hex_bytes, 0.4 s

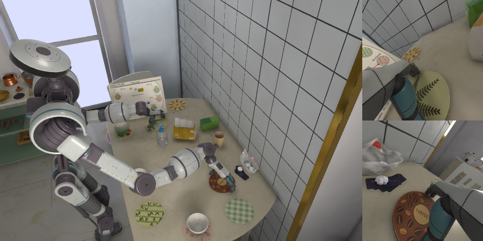R 194 1435 1120, 1 100 -2, 69 -2 -72, 119, tips 21 -32 141, 30 145 143, 5 147 143. L -254 1435 1705, -1 100 2, -58 1 -82, 119, tips 22 31 142, 30 -146 143, 6 -147 143. Base. Camera 1441, -3 64 77, 100 4 0

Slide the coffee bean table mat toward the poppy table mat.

7DD7A07EE80B7F97D800080180C7FE800800800800800800800800800800800800000800800800800800800800800800800800800
